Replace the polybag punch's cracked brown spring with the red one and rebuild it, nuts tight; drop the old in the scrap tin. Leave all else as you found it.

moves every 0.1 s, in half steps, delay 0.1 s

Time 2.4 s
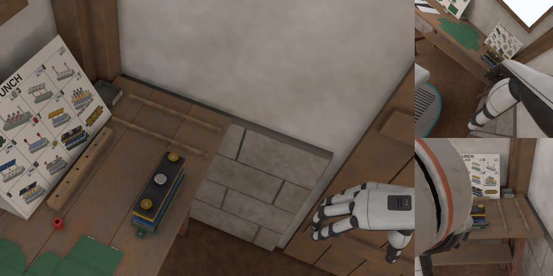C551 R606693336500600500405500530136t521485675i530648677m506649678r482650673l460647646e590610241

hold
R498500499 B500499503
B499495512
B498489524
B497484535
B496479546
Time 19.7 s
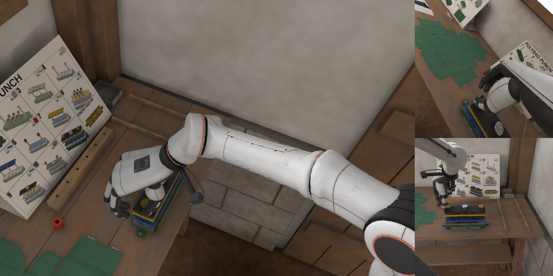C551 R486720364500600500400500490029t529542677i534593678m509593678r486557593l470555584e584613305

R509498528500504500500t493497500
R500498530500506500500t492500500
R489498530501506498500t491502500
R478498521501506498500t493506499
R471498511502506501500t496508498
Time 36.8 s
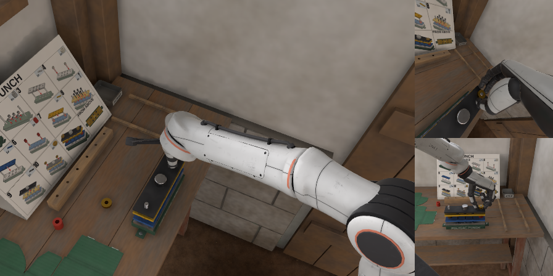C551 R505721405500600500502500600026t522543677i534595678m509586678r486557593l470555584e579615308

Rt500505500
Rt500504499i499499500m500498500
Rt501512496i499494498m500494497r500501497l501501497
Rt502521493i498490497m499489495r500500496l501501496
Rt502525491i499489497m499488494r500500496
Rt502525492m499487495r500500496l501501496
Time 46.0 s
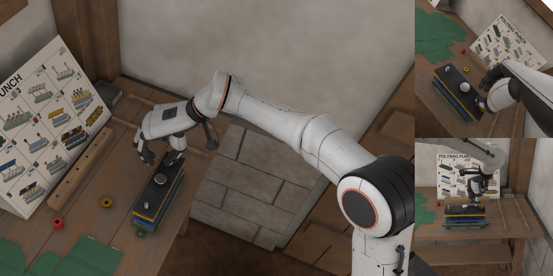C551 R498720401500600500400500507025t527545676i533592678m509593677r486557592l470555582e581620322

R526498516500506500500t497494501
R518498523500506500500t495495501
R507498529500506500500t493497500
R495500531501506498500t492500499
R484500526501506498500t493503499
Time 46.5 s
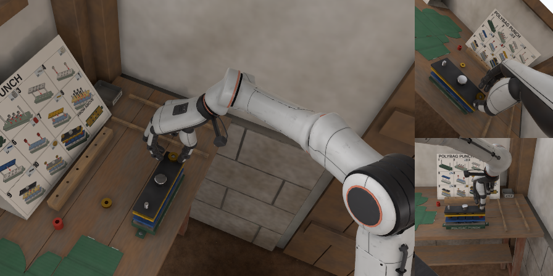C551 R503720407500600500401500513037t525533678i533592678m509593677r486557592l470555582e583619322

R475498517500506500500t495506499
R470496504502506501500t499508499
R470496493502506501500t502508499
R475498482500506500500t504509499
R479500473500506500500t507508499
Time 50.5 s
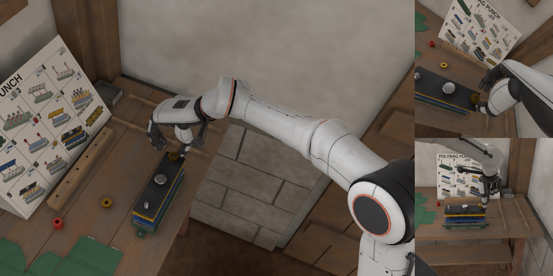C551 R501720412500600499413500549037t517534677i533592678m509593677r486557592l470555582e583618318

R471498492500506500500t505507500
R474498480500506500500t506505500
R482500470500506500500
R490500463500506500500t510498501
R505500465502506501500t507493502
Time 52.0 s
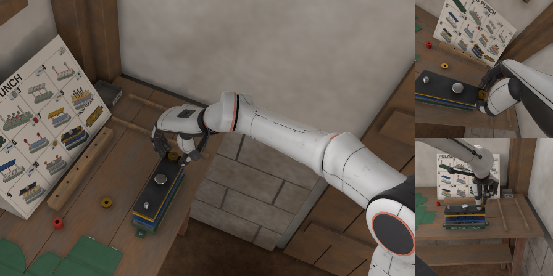C551 R505720405499600500419499559037t521536677i533595678m509595677r486557594l469555584e587614310

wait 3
R502498496
R500496496
hold
R501498498
hold
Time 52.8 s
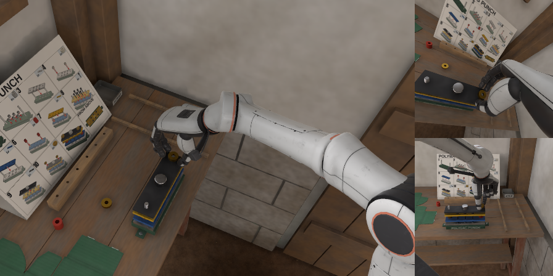C551 R505719405500600500419500559036t522537676i533595678m509595677r486557594l469555585e587614310

hold
R502498501502500501500
R504500502503500503500t500502500i500499500m500498500
Rt500504500i500496500m500496500
R501498498
Rt500504500i500496500m500496500
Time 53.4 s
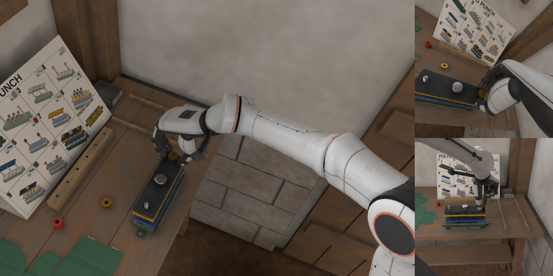C551 R505720406498600501419498559030t522540676i533592678m509592677r486557594l470555585e587614310

Rt500503500i500496500m500496500
Rt500503500i500496500m500496500
Rt500503500i500496500m500496500
Rt499499500i500496500m500496500
Rt499500500i500501500m500501500
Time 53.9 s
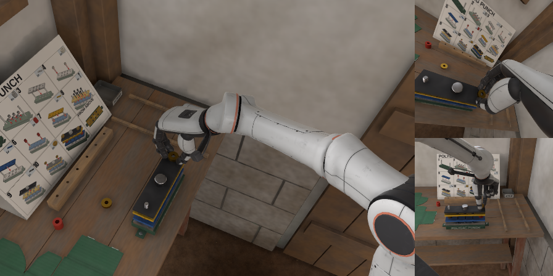C551 R505720406498600501419498559021t522544677i534587678m509586678r486557594l470555585e587614310

Rt500508498i499498499m500498499r500500498l501500498
Rt502516496i499495498m500495498r500500496l501501496
Rt502518495i499492498m500492497r500500496
R501498498502498501500r500500496l501501496
R501498498500482500500t501517495i499491497m499492496r500500496l501501497
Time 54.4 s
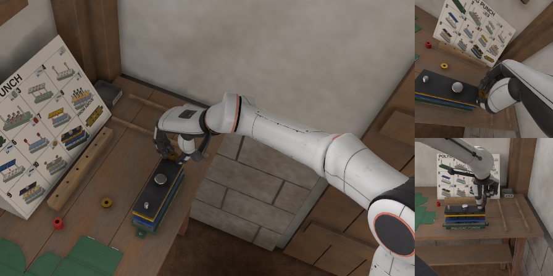C551 R505720406498600501419498559018t522546676i534586678m509586677r486557590l470556581e587614310

R501498498500464500500r500500496l501501497
R498498499499454502500m499492497r500501496l500501497
R498498499499452502500t502517495i498492498r499501496l500501497
R500494500499464502500
R500486500499482502500r499501497l500501497
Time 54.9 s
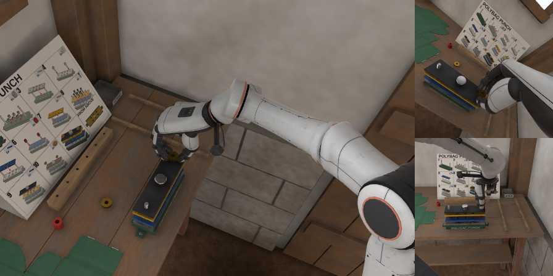C551 R505719406498600501404498527017t522546676i534585678m508584677r486558583l470558575e586616316

R499476497
R499468497
R486466502498502499500r500502498l500501499
R462470507499504497500
R434478515499508497500
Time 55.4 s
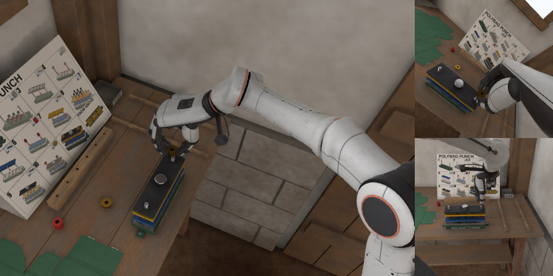C551 R503713406498600501403498524017t522546676i534585678m508584677r486560580l469560572e586616317

R415496519499512497500
R407518523501514498500
R408536521502512501500
R427554516502510501500
R457578509
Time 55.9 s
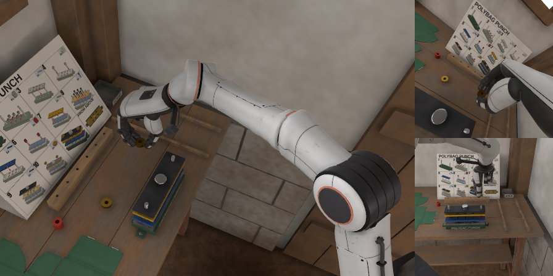C551 R480717412500600499406501534017t522546676i534585678m508584677r486560579l469560572e574624326

R479594504504504502500
R488598501
R494586499
R500568500
R503546499
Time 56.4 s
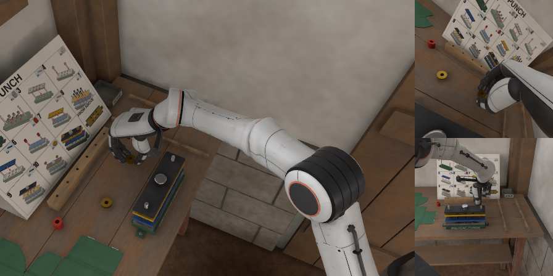C551 R475741414501600499407501536017t522546676i534585678m508584677r486560579l469560572e566632333

R503528499
R503518497
R503506499
hold
hold
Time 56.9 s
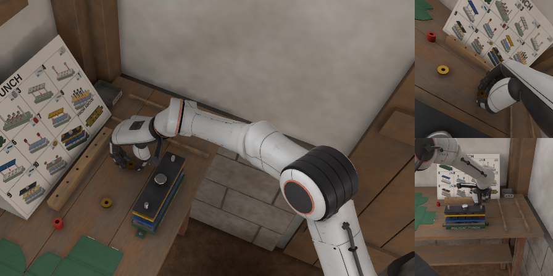C551 R475747414500600500407500536017t522546676i534585678m508584677r486560579l469560572e565634335

R501498498
Rt500509498i499495499m500497499
Rt500501500i500499500m500499500
Rt500499500i500501500m500501500
Rt500499500i500502500m500502500
Rt500499500i500503500m500502500
Rt500498500i500503500m500503500
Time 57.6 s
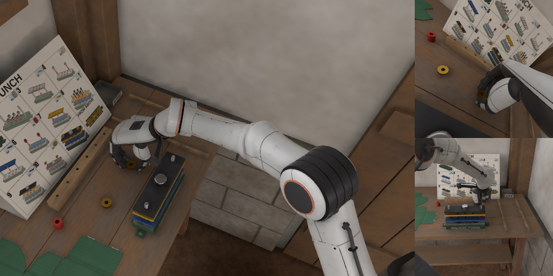C551 R475746414500600500407500536021t522544676i534587678m508586678r486560579l469560572e565634334

Rt500492500i500510500m500510500r500498503l500499502
Rt500492500i500512500r500497509l501497507
Rt500495500m501506500r500498508l500498504
Ri500503500l501498506
R501488498r500500503l500500504
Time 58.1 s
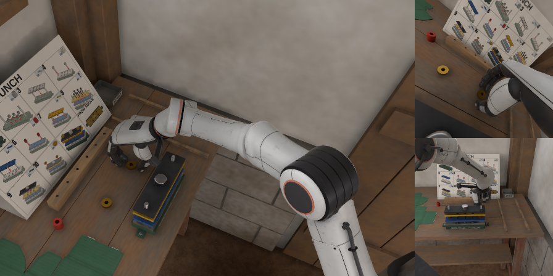C551 R475746414500600500407500536040t521536676i534599678m508597678r486557587l469557578e565634334

R501466498r500500503
R501438498t500495500i500504500m500506500r500500503l501500502
R504416495t500489500i500509500m500511500r500500503l501500502
R508402491t500486500i500512500m500514500r500500503
R513396486l500499501
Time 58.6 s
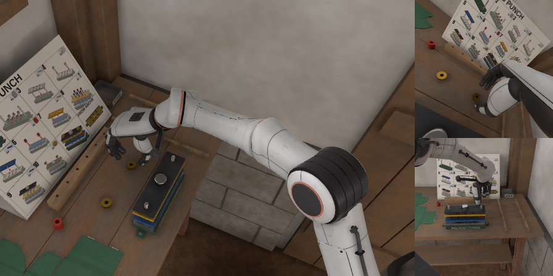C551 R475735414500600501407500536052t521530677i534604678m509603678r486557592l469557583e567630331

R522406475
R540430454499500502500l501499501
R557454435
R566476424
R567492422498500499500
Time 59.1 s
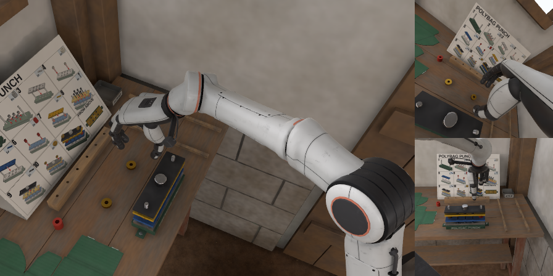C551 R483713404498600501407498536070t521521676i534612678m509612678r486557594l470556584e578619318

R565502426
R553518440498500499500
R529544463
R512558483
R502554495
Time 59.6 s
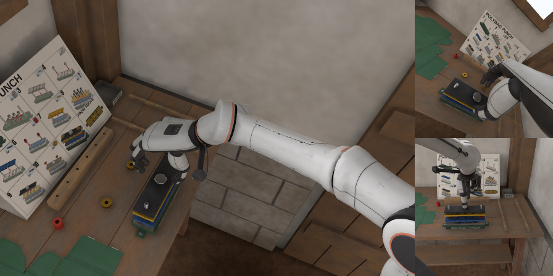C551 R497716387497600502407496537070t521520676i534612678m509612678r486557594l470556584e589612303

R501534498
R503514499
hold
R501498498
Rt500506500i500495500m500495500
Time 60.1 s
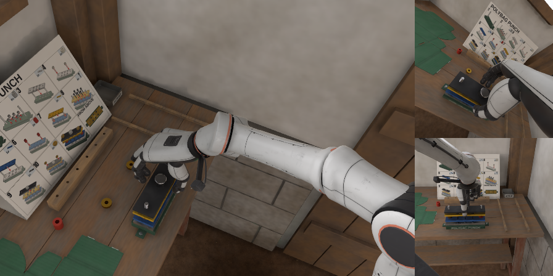C551 R498725387498600501407498537070t521520676i534612678m509612678r486557594l470556584e587613306

hold
Rt500505500i500495500m500495500
Rt500504500i500495500m500495500
Ri500495500m500495500
Rt500504500i500495500m500495500
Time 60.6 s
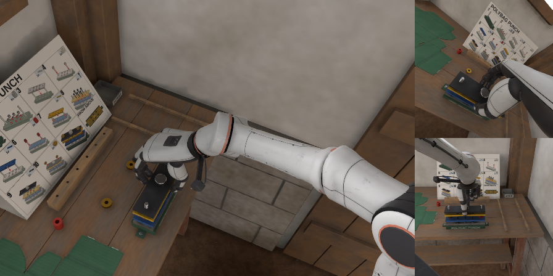C551 R498725387498600501407498537056t521527677i534605678m509605678r486557594l470556584e587613306

Ri500498500m500499500
Rt501513498i499495499m500495499r500500497l500500497
Rt501522495i499490498m500491497r500500496l501500496
Rt502524494i499488497m499489496r500500496
Rt502525494i499486497m499487496r500500496l501501496
Rt502525495r500500496
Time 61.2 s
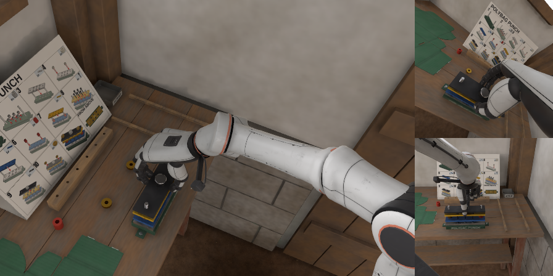C551 R498725387498600501407498537052t521530676i534603678m509603678r486557590l470556581e587613306

Rr500501496l500501497
Rr500501496l500501497
hold
R501490498r499501496l500501497
R501478498
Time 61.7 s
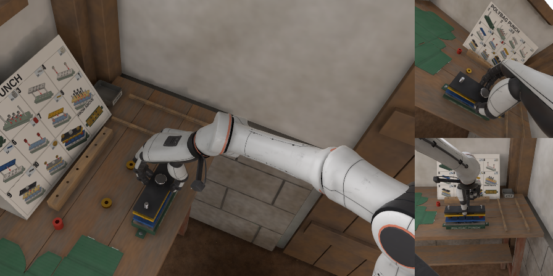C551 R498725387498600501407498537052t521529676i534603678m509603677r486558584l470557576e587613306

R501460498
R501446498r500502498l500501498
R501440507
R502446521
R504460545r499502499
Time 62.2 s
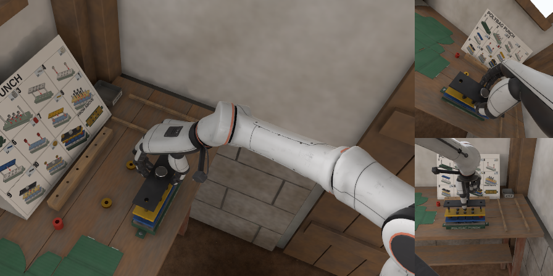C551 R498715387498600501407497537052t522529676i534603678m509603677r486560580l469559572e590612303

R508482576
R511502599
R512508608
R511506610
R512506608
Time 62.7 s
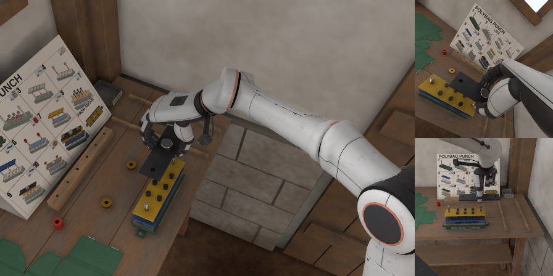C551 R500711409498600500407498537052t522529676i534603678m509603677r485561579l469559572e585617316

R513508609
R512508608
R510522601
R509550585
R508574567
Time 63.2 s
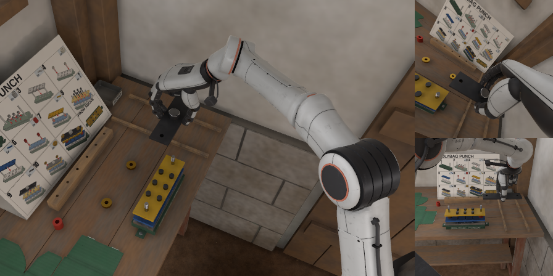C551 R504715439499600500407499536052t522529676i534603678m509603677r485561579l469559572e579631339

R506584555
R503574543
R502556529
R502530516504500502500
R498508504
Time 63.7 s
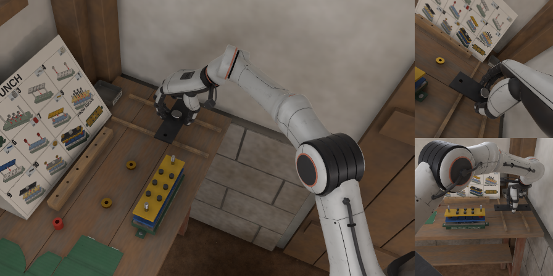C551 R505735453499600500407499536052t522529676i534603678m509603677r485561579l469559572e576646353

hold
hold
hold
hold
R501512498
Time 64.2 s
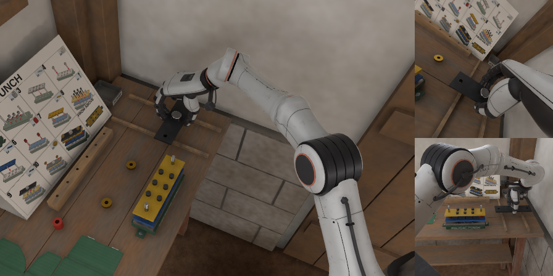C551 R505737454498600501407498536052t522529676i534603678m509603677r485561579l469559572e576646353

R501526498
R501532498
R498524499
R501520498
R499518497t501519496i498490498m500491497
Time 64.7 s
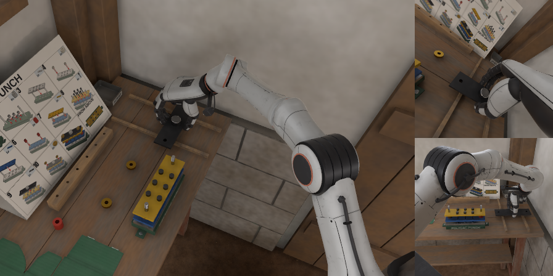C551 R505743454498600501407498536052t522529676i534603678m509603677r485561579l469559572e576648355

R501508498t500507499i499497499m500497499
Rt500499500i500501500m500501500
Rt500499500i501501500m500501500
Rt500498500i501501500m500502500
Rt500498500i500502500m500502500
Rt500495500i500506500m500505500r500499502l500499502
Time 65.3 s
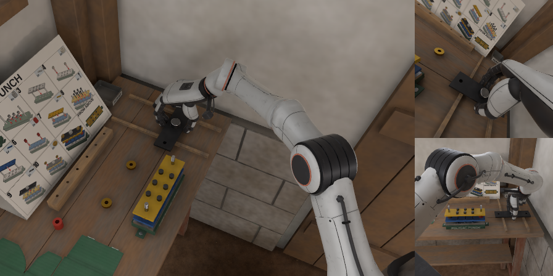C551 R505746454498600501407498536057t521526676i534605678m509606678r485561579l469559572e576649355

Rr500500505
Ri500503500m500503500r500497508l500499506
Rr500499504l502496506
Ri499500500r501496506l502498507
Rr501497505l501499506
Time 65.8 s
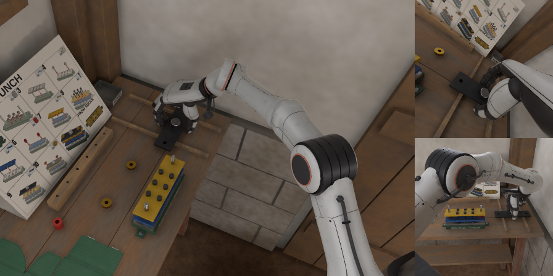C551 R505746454498600501407498536067t521522676i534610678m509610678r486559587l469556579e576649355

hold
Rr500500502l500500502
Rr499501502
R499494497
R499476497l501500501
R500452496t500499500i500502500m500502500
